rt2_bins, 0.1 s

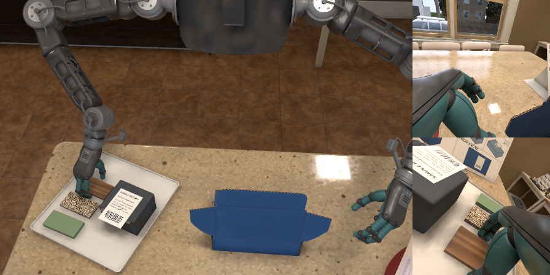R 411 -411 18, 1 0 -100, 92 -38 1, 63, tips 14 6 124, 23 85 125, 6 85 125, -10 40 66. L 609 327 212, 0 -64 -77, -100 1 0, 63, tips 15 -8 124, 24 -85 125, 7 -86 125, -10 -40 66. Base. Camera 1222 31 1150, -67 -7 -74, -8 100 -2

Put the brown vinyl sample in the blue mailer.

0 128 128 128 128 128 128 99 129 130 128 128 126 128 128 126 128 128 128 128 128 128 128 128 128 128 88 128 128 128 128 128 128 128 128 128 128 128 128 128 128 128
